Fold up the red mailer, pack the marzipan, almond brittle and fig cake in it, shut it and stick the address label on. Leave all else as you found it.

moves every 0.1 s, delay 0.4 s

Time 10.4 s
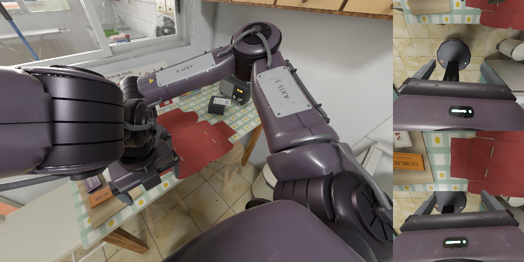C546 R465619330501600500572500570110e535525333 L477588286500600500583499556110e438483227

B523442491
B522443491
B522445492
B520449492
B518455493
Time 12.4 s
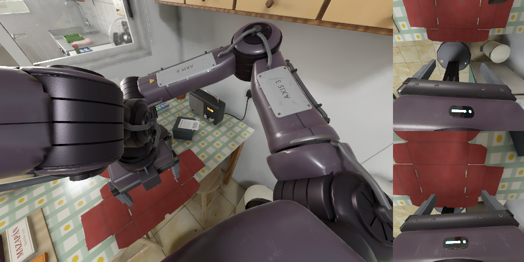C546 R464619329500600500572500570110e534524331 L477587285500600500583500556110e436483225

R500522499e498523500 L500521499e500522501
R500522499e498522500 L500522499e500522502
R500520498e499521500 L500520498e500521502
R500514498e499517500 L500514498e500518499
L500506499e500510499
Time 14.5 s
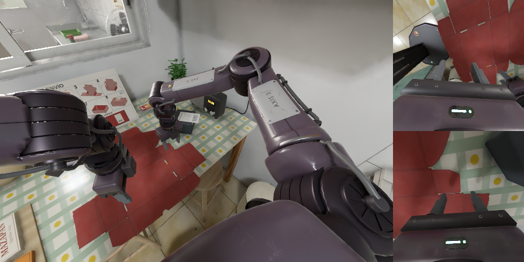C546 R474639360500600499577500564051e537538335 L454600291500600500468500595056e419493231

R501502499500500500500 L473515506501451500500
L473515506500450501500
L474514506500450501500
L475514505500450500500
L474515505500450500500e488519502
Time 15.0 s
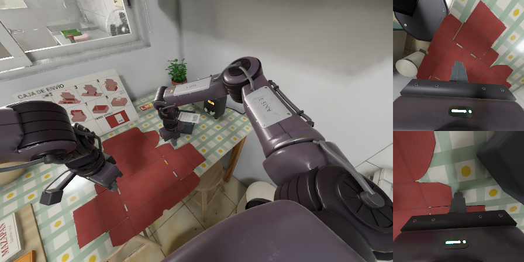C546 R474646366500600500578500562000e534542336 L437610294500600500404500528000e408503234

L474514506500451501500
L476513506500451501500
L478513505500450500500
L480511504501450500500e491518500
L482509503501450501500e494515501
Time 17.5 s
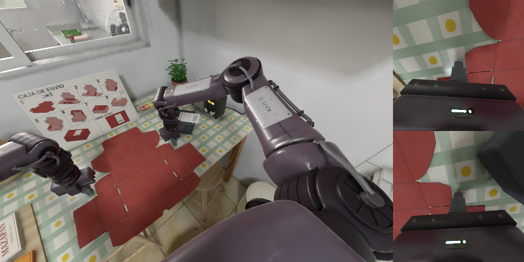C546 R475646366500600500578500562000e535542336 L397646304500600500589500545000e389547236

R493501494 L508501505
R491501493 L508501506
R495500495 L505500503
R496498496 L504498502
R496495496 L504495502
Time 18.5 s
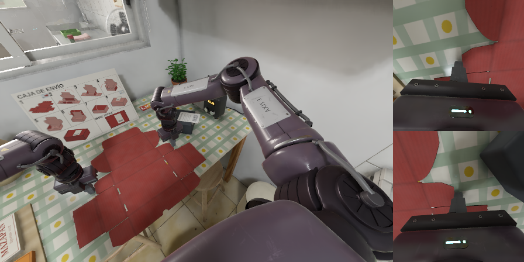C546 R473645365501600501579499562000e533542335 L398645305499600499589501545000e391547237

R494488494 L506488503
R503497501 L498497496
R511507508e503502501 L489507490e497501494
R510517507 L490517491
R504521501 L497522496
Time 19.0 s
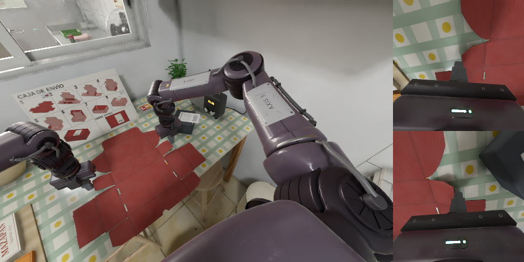C546 R472638364501600501579499562000e534539335 L400638306499600499589501545000e391544237

R501515498 L500516498
R500505499
L501499499
hold
hold
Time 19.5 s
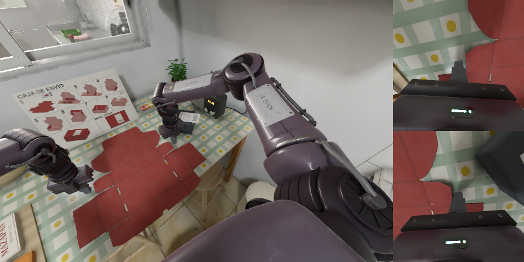C546 R475644366500600500578500562000e535541335 L397644304500600500589500545000e389546235

hold
hold
R501499500 L501499499
hold
hold
hold
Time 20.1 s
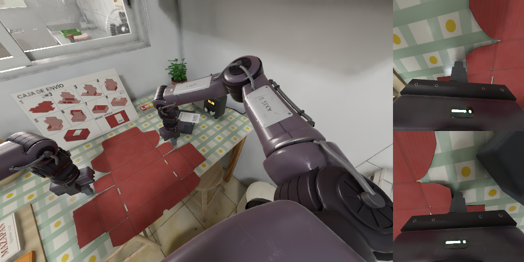C546 R475645366500600500578500562000e535542335 L397645304500600500589500545000e389547235

R497499496 L504499502
R493498493499500501500 L509498505501500499500
R490489491497500506500 L511489508505500496500
R488480489496500511500 L513480509510500493500
R482477484495500515500 L519477513513500492500
R478481480494500516500 L524481516513500491500
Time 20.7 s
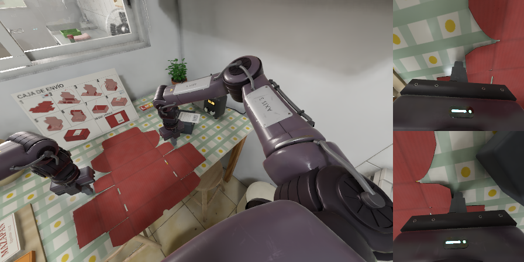C546 R474645366500600500578500562000e534542335 L398645304500600500589500545000e390547236

R475489478493499515500 L527489518513500490500
R477494483493501514500e513507501 L522495518513499490500e494508488
R478496482494501513500 L521496517512499491500
R479500481496501511500 L523500516509499493500
R481508482497501509500 L522508515508499495500
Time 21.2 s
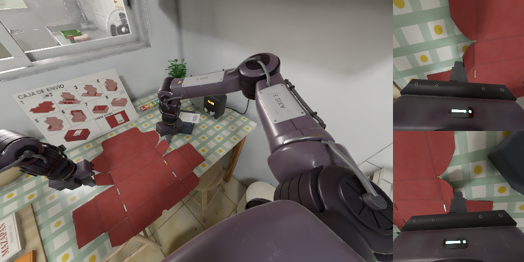C546 R467635360481598493577519561000e544540337 L404635311511598517588482544000e385546229

R483515485497501508500 L520515514507499495500
R486520488497501507500 L515519511506499495500
R489519490497501506500 L511518508506499496500
R495512494498501504500 L506511504
L503504500501500499500
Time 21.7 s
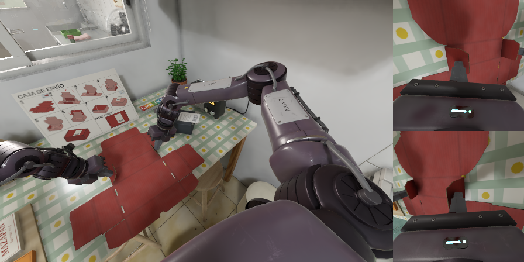C546 R455636351460590484571541557000e550546337 L417636320524590536583462541000e384552225

R499502498
R501500500500499499500 L501501499
R510486507502499495500e496486500 L492488492496501503500e499486504
R521473516504499490500e498474500 L480474483491502506500
R530474522505499489500e500475499 L471474475490502507500
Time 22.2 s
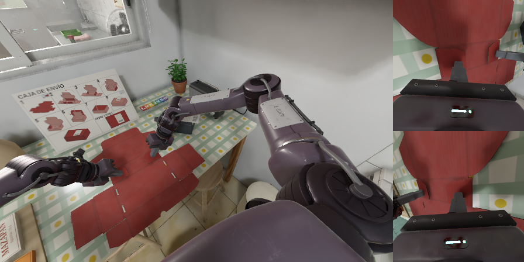C546 R450643347452586482568550554000e550553338 L421642324528586543580454538000e384558225

R536485522505499489500e503482499 L470485468490502507500
R539497504504499490500e510488498 L487497462492504507500
R541505483504499491500 L506505456493506507500
R542507473504499491500 L516507453493507507500
R541506472504499491500 L518506453493508507500
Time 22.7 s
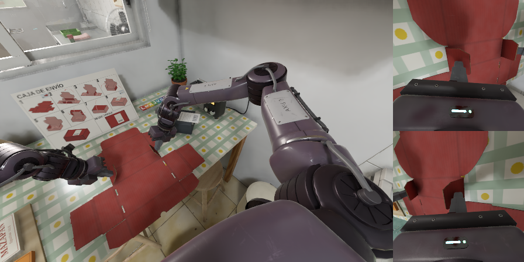C546 R460635354464592486573537558000e551543337 L412634315522592532584466541000e383548222

R541508472503500491500 L517508453493508506500
R541508473503500491500e518498496 L516508454493507506500e500497494
R541508472503499491500e516497495 L517508454493507506500e499496497
R541508472503499492500e516499495 L517508453493508506500
R541508472503500492500 L517508453493508506500
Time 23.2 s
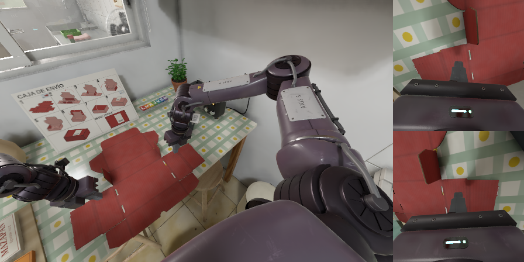C546 R480637346479598492576521561000e562541335 L415636294513597518592481535000e381547215

R538507474503500492500 L516507457493507506500
R523504484502500495500 L510504473495504504500
hold
R500500500500500499500
hold
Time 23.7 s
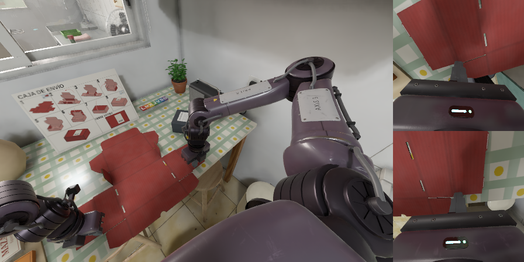C546 R503642331495600498578505562000e573541332 L424641268503600504597496522000e380546211

R499500498 L500500499
R495505492 L500505499501501500500
R490510488e487512506 L500510499
R491508491500501500500e489511505 L500508500
R496503495 L502504501
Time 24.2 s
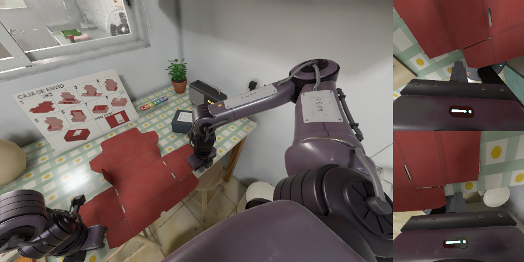C546 R509643328500600500578500562000e575541332 L427643262500600499598500519000e381547212

R495501495 L505501503
R492501493 L508500505
R493501493 L506500504
R496500496 L503499502
R496498496 L503497502
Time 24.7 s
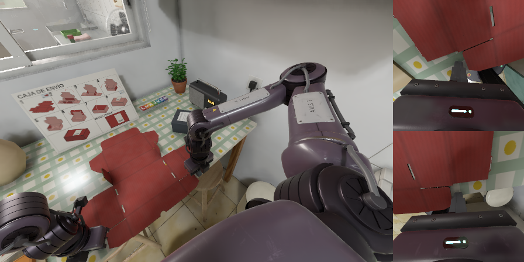C546 R506646324500600500579499562000e571544334 L427645262500600500598500518000e381548213

R496495496 L503494502
R496490496 L503490503
R496487496 L504487503
R495486495 L506485503e502490503
R494485495 L506485504
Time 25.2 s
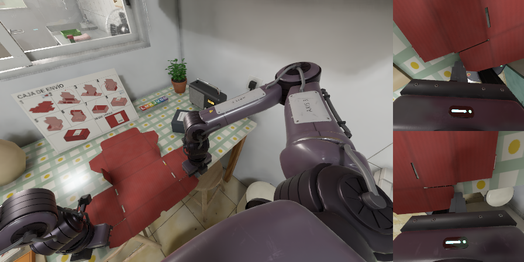C546 R504645323501600501579498561000e568544334 L429645263499600499598501518000e381548216

R494486495 L507486504
R496489496 L505489503e503490504
R504497503 L496498496e501489495
R512507509 L489507490
R510517507 L491517491
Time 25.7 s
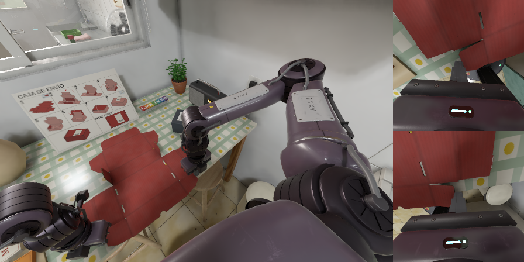C546 R503639322501600501579499562000e568542334 L429639264499600499598501518000e381544216

R504523502 L497523496
R501516500 L499516499
hold
L500499499500500500500
hold
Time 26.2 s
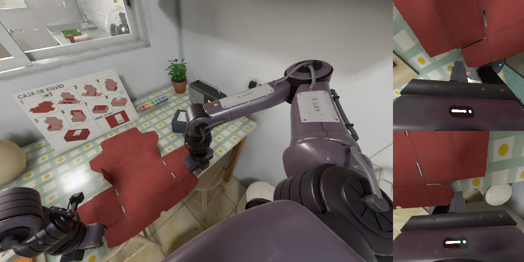C546 R505642324500600500579500562000e572544333 L427642262500600500598500518000e381544214

R500499499 L501499500
R496500497 L504500503
R492498494499500501500 L507499506501500499500
R489489492498500506500e506495498 L510489508505500496500
R487479489496500512500 L512479509510500493500
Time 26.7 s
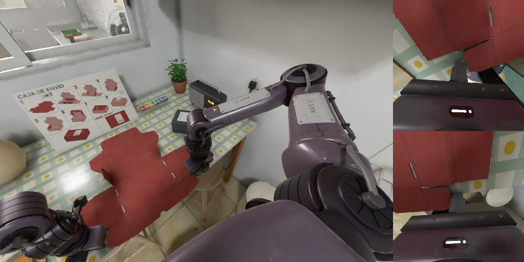C546 R505645324500600500579500562000e571545333 L427645262500600500598500518000e381545214

R482477484495500515500 L518477513513500491500
R479482481494500515500 L522482516514500491500
R477489479493500515500 L525489517513500490500
R477493483493501515500 L522494517512499490500e499505487
R478496482494502513500 L522496517511498491500
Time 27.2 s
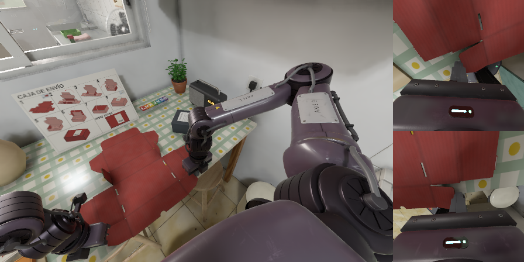C546 R501639321489599497578511561000e578544331 L431639266506599509598492518000e380544207

R479501482496502510500 L523501516510499493500
R480509482497501509500 L522509515508499494500
R481515485497501508500 L519515514507499495500
R486519488497501507500 L515518511506499495500
R490519491497501507500e496510501 L511518508506499496500
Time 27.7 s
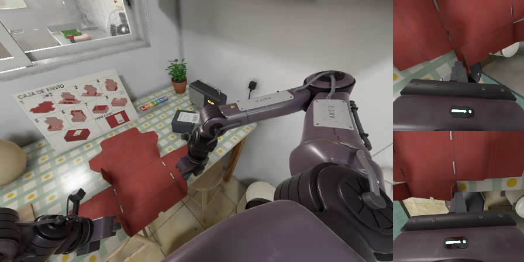C546 R489635311464592486573537557000e584548328 L443635275522592531595472516000e379548202

R495512494e497504502 L507512504
L503504500501500499500
L502503500
R501500499500499499500 L500501498499500500500
R510486506502499495500 L492488492495501503500
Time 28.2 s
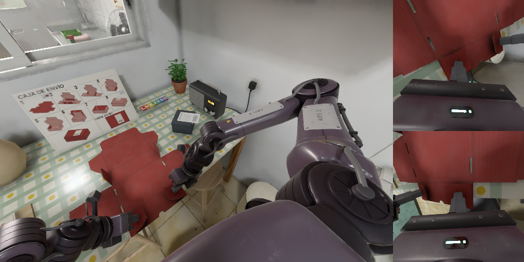C546 R481642305453586482569549553000e582552329 L451642282529586542592463514000e380555205

R521473515504498491500 L480474483491502506500e499476495
R530475522505498489500 L470475475491502507500e500474484
R532483524505497490540 L468484472491503508540
R513481517507487497540 L479485482493512508540
R491476509508475503540e491487504 L492482493495523509540
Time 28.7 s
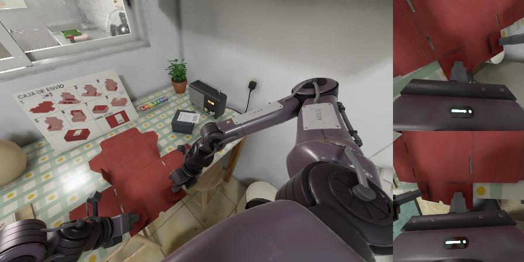C546 R483639307456588484570545555000e584549328 L449639280527589538593466514000e379550203

R477481503509470506540e480486510 L499483499496528509540
R470488499509470507540 L501486501496528509540
R465495495509470508540 L505489501496528509540
R462501494509470508540 L508493502496528509535
R461503493508470508529 L509495503497528509500
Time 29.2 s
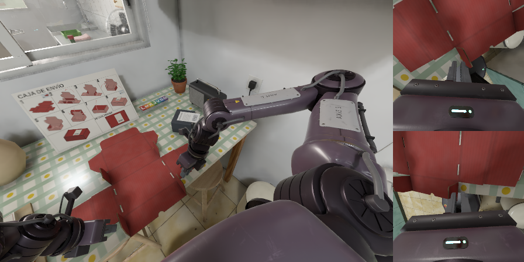C546 R490628316465593486559533573017e586544327 L438629271520595523598480498016e379542200

R461503493508470508500e458495511 L509496504497528509500e514484537
R461505493509471508500e456495509 L510498503497528509500e516484536
R461507492509472507500e454498506 L509498503497526508500
R461512490508475507500e453503503 L506498501498515505500
R461517489507478506500
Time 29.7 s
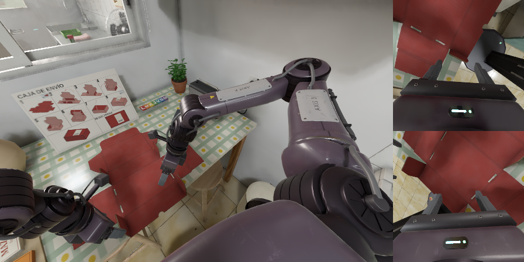C546 R470626314462590479503524597089e568541334 L441624273511599508585495448080e383534218

R460523487506480505500 L500499499500500500500
R463525487505483505500
R478516492503490503500
R495504497
hold
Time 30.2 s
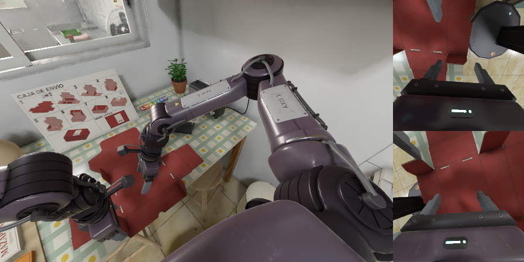C546 R446634308463589473449505586090e537543336 L445624274501600501562500421080e390529231

hold
hold
hold
R498508499 L499513499
R496515498500501501500 L499526498500501501500
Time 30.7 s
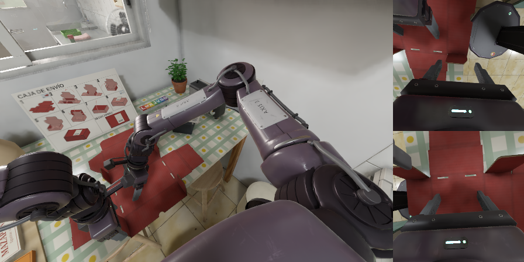C546 R438640305464589471438500578090e531545335 L445624274501600501562500421080e390529231

R497517498e493509499 L499531498
R500514499 L499528499499501501500
R502513499 L496518502
L494507506
L494500507
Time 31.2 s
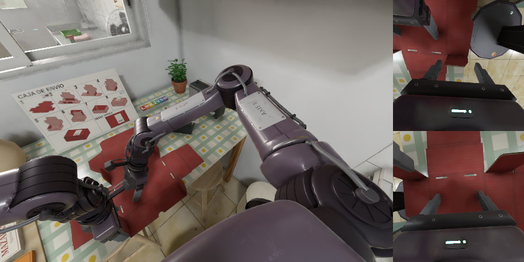C546 R437644305463588471439500579090e529547335 L444631274501600501561500421080e390534234

L495496506
R502513499 L495490506
L494485508e499490496
L492484510e500488496
L490485512e501490497
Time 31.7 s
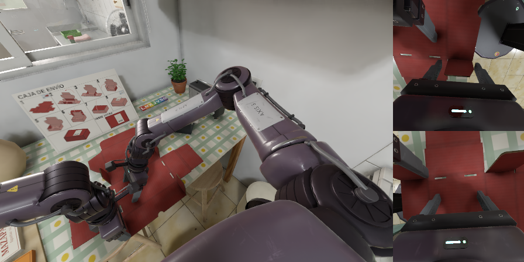C546 R436644306462588470439500579090e528548336 L441638276500600499561500421080e390536236

L489487514e501493498
L487489516e501494499
L486492517e501495500
L486496518
L485499518
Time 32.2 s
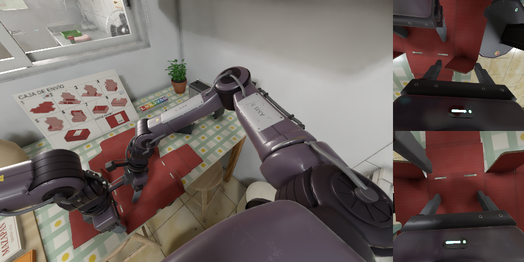C546 R436644306462588470439500579090e528548336 L438631281500600499561499420081e390532234

L485501518
L486504517
L486507517
L487510515
L490512512
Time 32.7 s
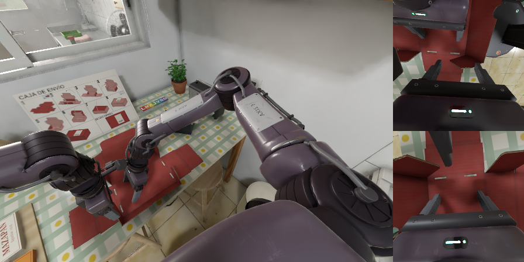C546 R435644306462588471439500579090e528548336 L432627289501600498561498421081e391531236

L494510506
hold
hold
hold
R503493501501500498493
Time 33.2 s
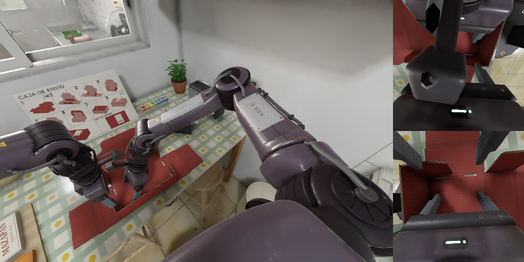C546 R436644306462588470439500579090e528548336 L426629297501600499561498421080e392532238

R505472503
R506457500501500500493
R511458495501500500493e515476500
R515468487501500499500e513479499
R520477479502500498493 L501506497
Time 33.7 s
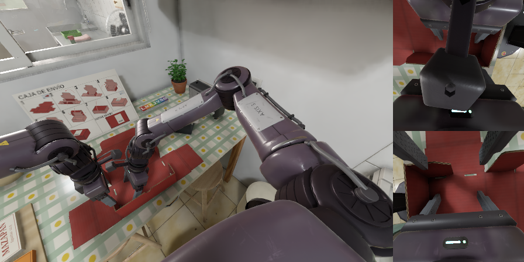C546 R437641306463588471439501579089e531544335 L426629297501600498561498421080e393532238

R525486471502500498500
R526496469502500498493
R517514479501500498500
R506530493500500499493e492514502
R500537499e490517502
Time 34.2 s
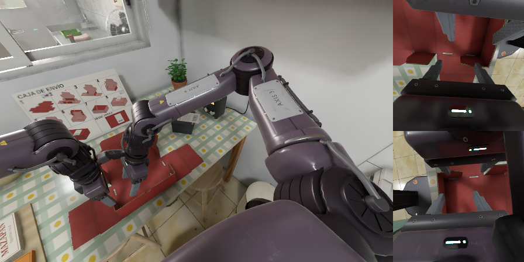C546 R445623299465590473439500579069e539535335 L426628297501600499561499421080e393532237

R500535500500499500493
R501522500
R501507499500500500493
R500501499
R500500499500500500493 L500504499
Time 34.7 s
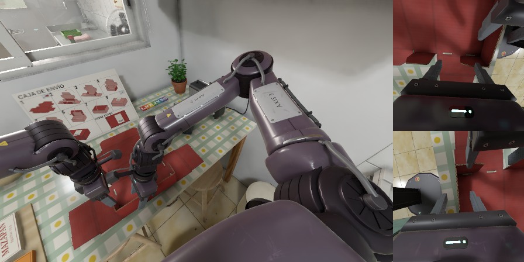C546 R451636292467591474439500579049e537541336 L426628297501600499561498421080e393532237

R500500500 L494494507e503494502
R500500500500500500493 L485483518
L478485529
R501500499500500500493 L475495535
L473500536
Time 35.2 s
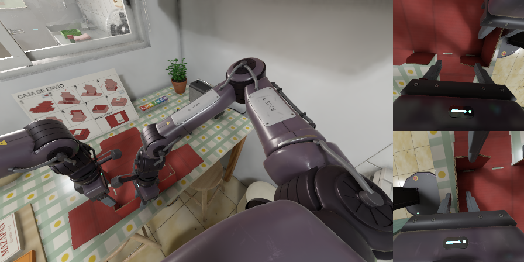C546 R451639292467591474439500579034e536543336 L426628297501600499561499421080e393532237

R502501498500500500493 L474500534
L484500520
R502501498499500499494
L501499499
R501501497500500500497
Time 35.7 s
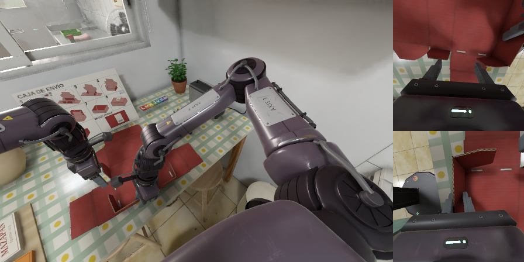C546 R451639293466591475439499579016e537543336 L412624315500600499561499421080e400531247

hold
R501501499499499499497 L500500499
hold
hold
hold
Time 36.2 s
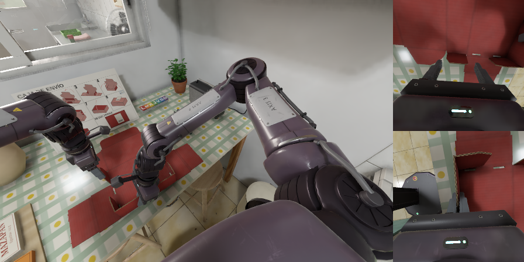C546 R451639292466591475439499579005e537543336 L410624318500600500561500421080e401531248

hold
R501503499 L499513499e502505504
R501505499 L497526498
R501508499 L497531499
R501510499 L497529498
L501519495
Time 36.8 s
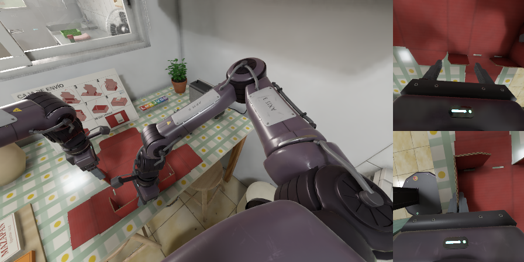C546 R451639292466591474439500579002e536543336 L409624318500600500561500421080e401532248

L505507492
L507500490
L507498489
L508497486
R500510500500501500500 L508495484499500499500
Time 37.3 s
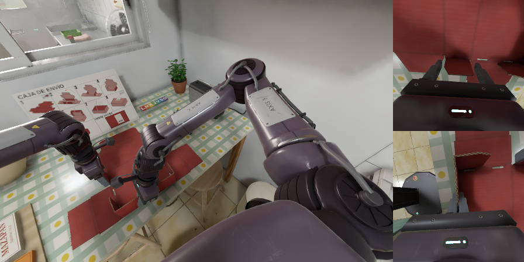C546 R451639293466591474439499579002e536543336 L408638317500600499561500421080e400538250

L509493484
L510492484
L511492484
L511492484
R499508502 L513492483e500493497
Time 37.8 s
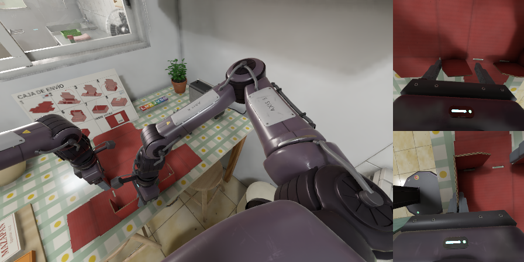C546 R451639292467591473437501578003e536543336 L411635313498600503561503421082e396536244

R499507502 L514493482
R499505502 L515496480
R499504502 L516499480
L516502480
L516504480
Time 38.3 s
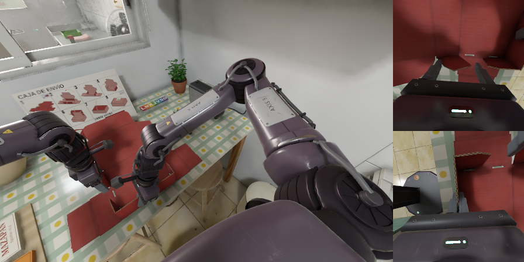C546 R451639292467591473437500578003e536543337 L415628308498600503561504421081e394531240

L514507481
L512509483
L509509487
L506509491
hold
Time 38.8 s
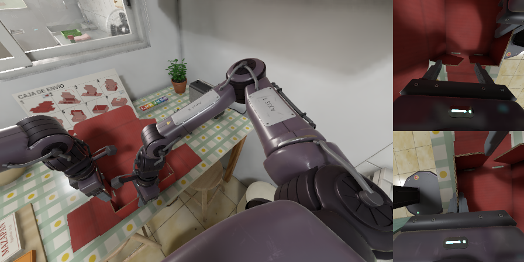C546 R451639292467591473437500578003e536543337 L423627299498600502561503421080e392531236

hold
R498503504 L505508496
R496503506500503500500 L505508500498501499500
R491503515500505500500 L500508511498503499500
R485503525500507500500 L493509521498505499500e510502517
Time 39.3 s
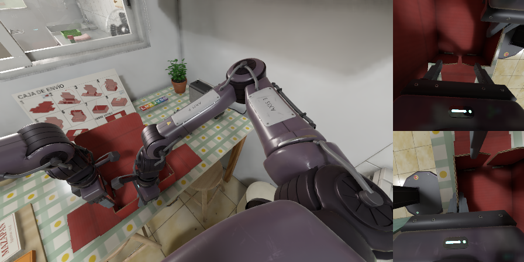C546 R451639292467591474437500578003e536543337 L425628296499600502561502421079e391531235

R482503529501508500500 L489508526499505499500e512501518
R483503528502508499500 L489508523499505499500
R488503521 L493508514
R494503512503504499500 L498508505
hold
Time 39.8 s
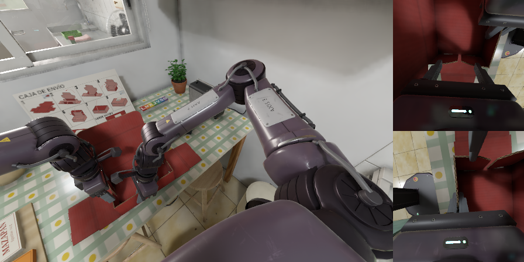C546 R448640297466590473440501580003e535544337 L423628302499600501558501419079e393531240

R497503506502503499532 L501508498498501499500
L501509498
R497499506 L501510498
R498481505e502485499 L501512498
R500461505502505499497e507475498
